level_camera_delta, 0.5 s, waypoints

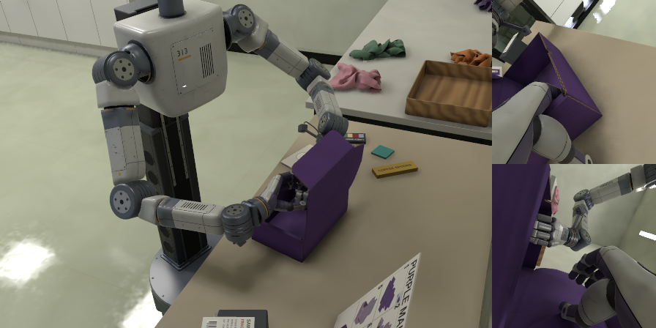R 102 813 1003, 96 23 15, -9 -23 97, 36, tips 16 23 124, 21 74 125, 4 74 125, -13 75 121, -27 77 109. L 134 951 1177, 3 100 -9, 68 4 74, 96, tips 16 13 123, 21 -105 124, 2 -110 125, -13 -107 121, -28 -103 103. Base. Camera 964, -4 57 82, 100 7 0

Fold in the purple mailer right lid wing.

R503503495500500500505t499495499i500500500r500500500l500500500 L499515501506500497500t499499500i500499500m501498501r500501500l500499499 B500500500
